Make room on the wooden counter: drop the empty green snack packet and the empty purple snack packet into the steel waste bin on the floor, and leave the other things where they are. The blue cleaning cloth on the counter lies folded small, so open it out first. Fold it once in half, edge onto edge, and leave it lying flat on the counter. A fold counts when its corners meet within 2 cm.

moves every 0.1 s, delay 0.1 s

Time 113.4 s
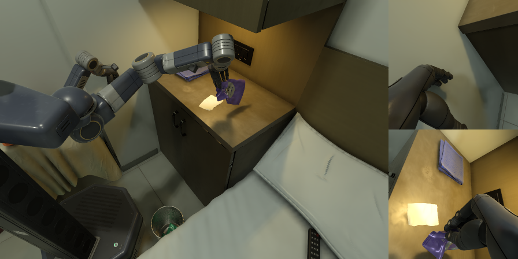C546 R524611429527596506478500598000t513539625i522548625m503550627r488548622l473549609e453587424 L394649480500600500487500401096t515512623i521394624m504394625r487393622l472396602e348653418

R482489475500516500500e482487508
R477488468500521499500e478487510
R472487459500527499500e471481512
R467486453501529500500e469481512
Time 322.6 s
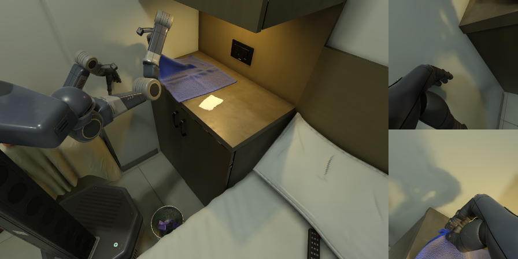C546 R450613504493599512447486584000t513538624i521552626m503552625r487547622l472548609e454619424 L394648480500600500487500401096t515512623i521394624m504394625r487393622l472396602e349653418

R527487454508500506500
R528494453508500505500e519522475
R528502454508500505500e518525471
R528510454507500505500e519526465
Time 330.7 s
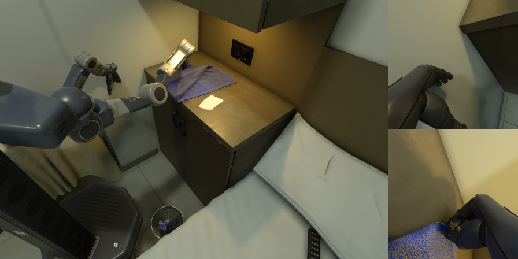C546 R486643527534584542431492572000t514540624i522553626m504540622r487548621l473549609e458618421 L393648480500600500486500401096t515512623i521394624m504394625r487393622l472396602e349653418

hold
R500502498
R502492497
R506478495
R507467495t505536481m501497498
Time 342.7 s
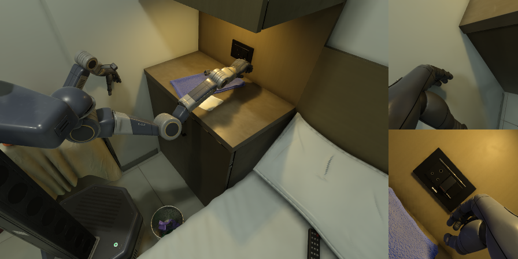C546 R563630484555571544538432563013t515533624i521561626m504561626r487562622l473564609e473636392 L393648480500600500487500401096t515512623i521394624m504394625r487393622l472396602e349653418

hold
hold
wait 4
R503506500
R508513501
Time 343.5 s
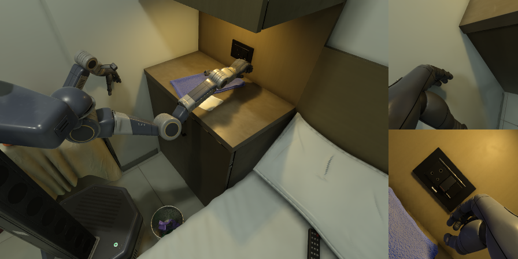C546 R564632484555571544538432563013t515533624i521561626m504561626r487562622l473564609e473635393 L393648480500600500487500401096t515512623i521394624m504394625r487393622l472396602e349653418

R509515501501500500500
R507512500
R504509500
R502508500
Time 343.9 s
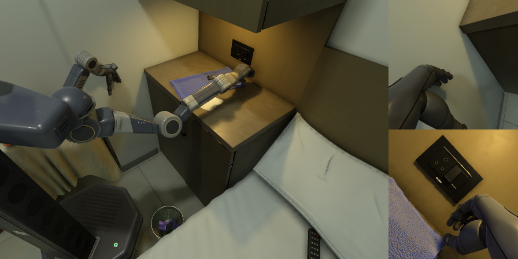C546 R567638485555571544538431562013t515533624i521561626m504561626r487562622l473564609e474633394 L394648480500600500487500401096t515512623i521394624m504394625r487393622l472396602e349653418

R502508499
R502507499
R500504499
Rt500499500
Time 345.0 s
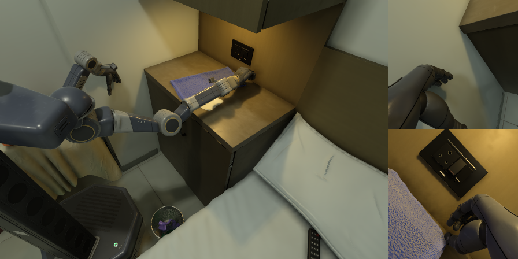C546 R569641485555571544538431562012t515534624i521561626m504561626r487562622l473564609e474632395 L393648480500600500487500401096t515512623i521394624m504394625r487393622l472396602e349653418

R489478496
R482477493t500500499e501511487
R477478491t500502500
R477480492
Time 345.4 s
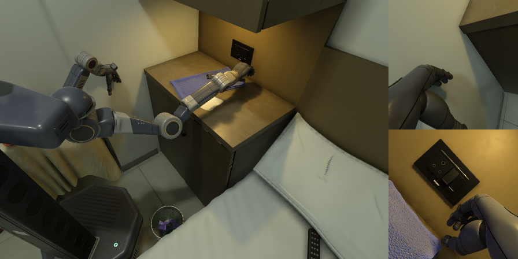C546 R564632483555571544538431562015t515531625i521561626m504561626r487562622l473564609e474637390 L393648480500600500487500401096t515512623i521394624m504394625r487393622l472396602e349653418

R485488495t500502500
R494495498
hold
hold
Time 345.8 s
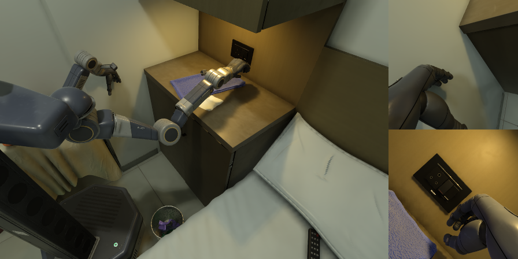C546 R559629481555571544538431562013t515533625i521561626m504561626r487562622l473564609e473639389 L393648480500600500487500401096t515512623i521394624m504394625r487393622l472396602e349653418

R510501480501498499500t500498500i500501500m500501500r500501500l500501500
R521504461501496497500t500497500i500502500m500503500r500502500l500503500
R527505452502496497500
R526504454502496497500t500497500i500503500m500503500r500503500l500503500
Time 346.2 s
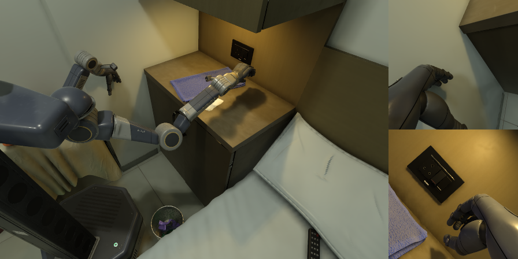C546 R567630468555568548533429562017t515531625i521563626m504563626r487563622l472566609e476640380 L394648480500600500486500401096t515512623i521394624m504394625r487393622l472396602e349653418

R525504455502496497500
R525504455502496497500t500497500i500503500m500502500r500503500l500502500
R525504455502496497500m500502500
R523503458502496497500
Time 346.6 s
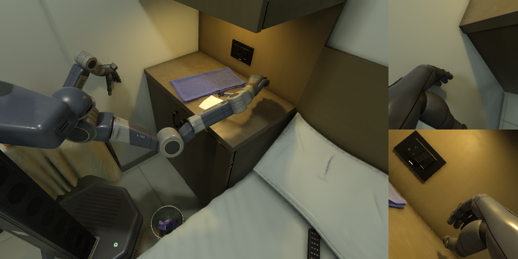C546 R579633449555565553527426562023t515528625i521566626m504566626r487566622l472568609e478638374 L393648480500600500487500401096t515512623i521394624m504394625r487393622l472396602e348653418

R513502474501497498500
R503499492
R499498500500500499500
hold
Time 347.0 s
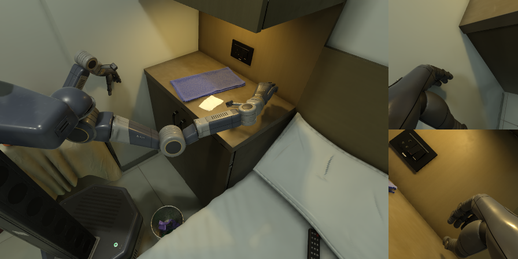C546 R583633443555563556523425562024t515527625i521566626m504566626r487567622l472568609e479635373 L393648480500600500487500401096t515512623i521394624m504394625r487393622l472396602e348653418

hold
hold
hold
R481495491499494502500t500497500i500503500m500503500r500503500l500503500
R462491484499489503500
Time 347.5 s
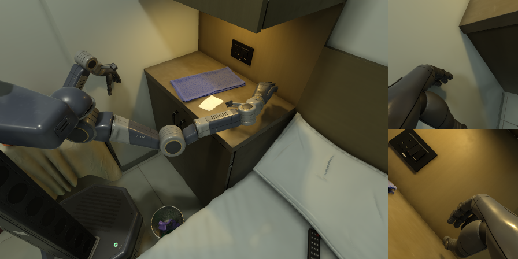C546 R580633442552564557522426563025t515527625i521567626m504567626r487567622l472569609e479637371 L394648480500600500487500401096t515512623i521394624m504394625r487393622l472396602e348653418

R455490480499487504500t500495500i500505500m500505500r500505500l500505500
R454490482498486505500t500497500i500502500m500502500r500502500l500503500e492513475
R455490482498485505500t501495500i500505500m500505500r500505500l500505500
R455491482499485504500t501497500i500502500m500502500r500502500l500503500
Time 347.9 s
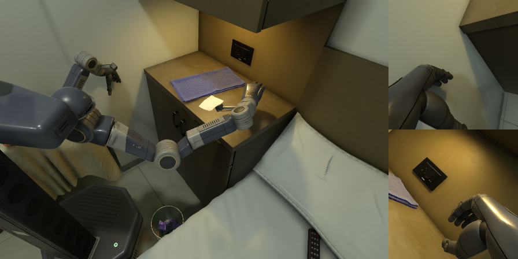C546 R560629434536568564513428568034t515522625i521571626m504571626r487572622l472574609e475644360 L393648480500600500487500401096t515512623i521394624m504394625r487393622l472396602e348653418

R455492482499486504500t500494500i500506500m500506500r500506500l500506500
R455493483498486505500t500498500i500502500m500502500r500502500l500502500
R454495483498486505500t500494500i500506500m500506500r500506500l500506500e493506485
R454496482498486505500t500498500i500502500m500502500r500502500l500502500e492507485
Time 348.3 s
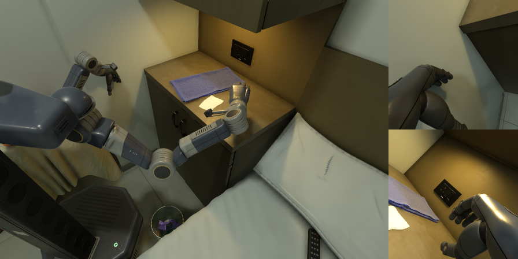C546 R540627426519571568503431572043t515518625i521576626m504576626r487577622l472579609e471648353 L393648480500600500487500401096t515512623i521394624m504394625r487393622l472396602e348653418

R454497482499486504500t500494500i500506500m500506500r500506500l500506500e492508488
R454498483499486504500t500498500i500502500m500502500r500502500l500502500e491510494
R455499483498486505500t500494500i500506500m500506500r500506500l501503500
R455499483498487505500t500497500i500503500m500502500r500502500l500502500
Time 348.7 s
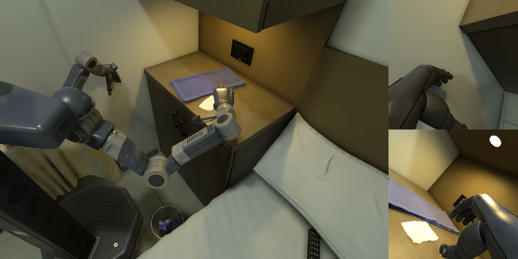C546 R521626419501573568493432573053t515513625i521581626m504581626r487582622l472584609e467653349 L393648480500600500487500401096t515512623i521394624m504394625r487393622l472396602e349653418

R454499482499487504500t500493500i500506500m500506500r500506500l501504500
R457499483499487504500
R473499490499491503500
Rl499502500
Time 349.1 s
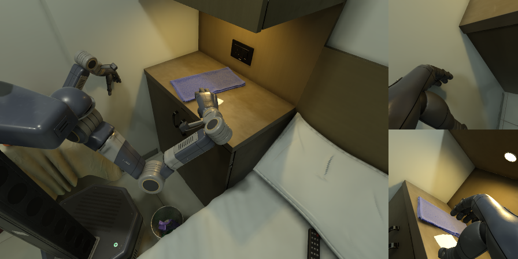C546 R504626412487574566485433573065t515507625i521587626m504587626r487587622l473588609e463656348 L393648480500600500487500401096t515512623i521394624m504394625r487393622l472396602e349653418

R498499499
R499499499
hold
hold
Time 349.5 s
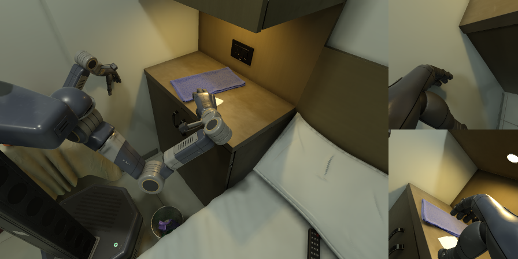C546 R504626412486574565484433573066t515506625i521587626m504587626r487587622l472590609e463656348 L393648480500600500487500401096t515512623i521394624m504394625r487393622l472396602e349653418

hold
hold
hold
hold
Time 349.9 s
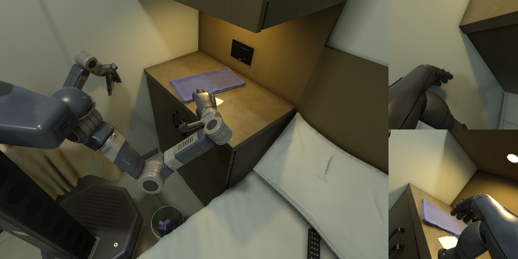C546 R504626412486574565484433573066t515506625i521587626m504587626r487587622l472590609e463656348 L393648480500600500487500401096t515512623i521394624m504394625r487393622l472396602e349653418

hold
hold
hold
hold
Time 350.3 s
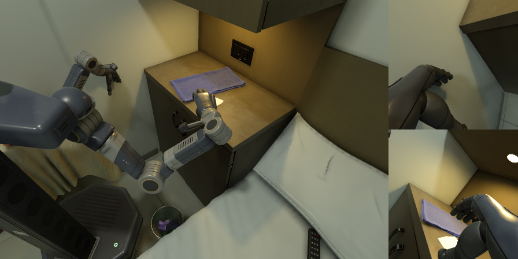C546 R504626412486574565484433573066t515506625i521587626m504587626r487587622l472590609e463656348 L393648480500600500487500401096t515512623i521394624m504394625r487393622l472396602e349653418

done
